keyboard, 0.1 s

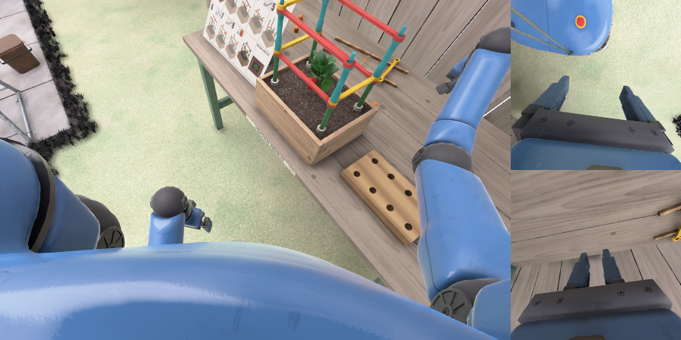R 638 528 536, 39 88 26, -56 0 83, 27. L -199 719 162, 0 100 0, -98 0 19, 94. Base. Camera 1338, 0 90 44, 100 0 0

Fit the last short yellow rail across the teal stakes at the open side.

R> f5
